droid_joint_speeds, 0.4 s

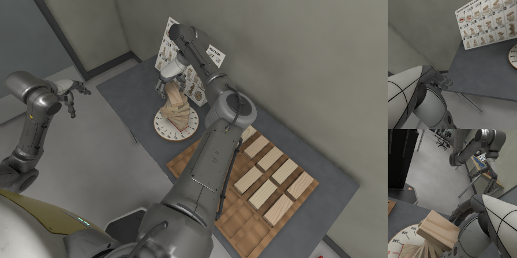R joints 74 21 -57 60 107 -89 -81, 666 10 955, 0 0 -100, -66 75 0, 62, tips 12 11 134, 25 90 136, 7 90 136, -11 43 71. L joints 6 23 -6 140 8 -109 33, 476 337 948, -1 0 -100, -97 -26 1, 104, tips 9 10 133, 25 -112 135, 6 -113 135, -11 -113 131. Torso joints 767. Base. Camera 175 -276 1587, 48 19 -86, 37 -93 1

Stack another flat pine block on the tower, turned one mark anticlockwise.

[-0.07, 0.47, 0.09, 0.65, 0.12, 0.10, 0.49, 0.41, 0.000, 0.003, 0.000, 0.000, 0.000, 0.000, 0.000, 0.000, 0.000, 0.000, 0.000, 0.000, 0.00, 0.00, -0.01, 0.00, -0.01, 0.00, 0.00, 0.00, 0.000, 0.000, 0.000, 0.000, 0.000, 0.000, 0.000, 0.000, 0.000, 0.000, 0.000, 0.000, 0.001, 0.000, 0.000, 0.000]
